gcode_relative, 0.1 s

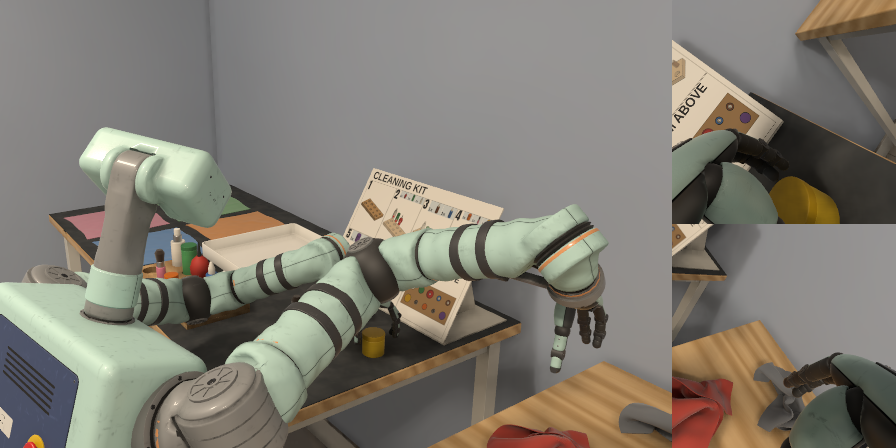R 527 -440 1032, 0 0 -100, 100 0 0, 81, tips 13 -10 103, 18 89 104, 3 90 105. L 657 4 841, 0 0 -100, -93 37 0, 67, tips 12 1 105, 18 -79 105, 3 -79 106. Base. Camera -238 -751 1461, 68 66 -32, 70 -72 0

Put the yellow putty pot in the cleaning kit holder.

T2 G91 G1 X0.2 Y-0.2 Z-0.7
